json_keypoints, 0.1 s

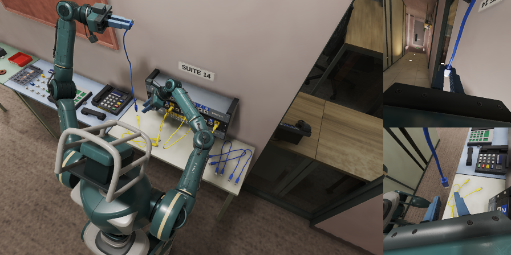R 452 164 1063, -37 61 -70, 89 45 -7, 34. L 462 174 1498, 30 -95 -12, 95 30 1, 14. Base. Camera -128 -345 1929, 54 23 -81, 44 -90 4
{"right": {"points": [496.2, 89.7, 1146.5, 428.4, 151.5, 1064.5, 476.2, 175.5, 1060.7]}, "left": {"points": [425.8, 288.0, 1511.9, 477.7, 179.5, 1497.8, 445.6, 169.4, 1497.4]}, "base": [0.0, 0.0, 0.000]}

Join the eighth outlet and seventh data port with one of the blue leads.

{"right": {"points": [494.6, 103.3, 1145.9, 423.8, 163.1, 1065.1, 470.7, 188.9, 1060.9]}, "left": {"points": [425.7, 287.7, 1512.3, 471.1, 177.1, 1498.2, 452.1, 171.1, 1498.0]}}
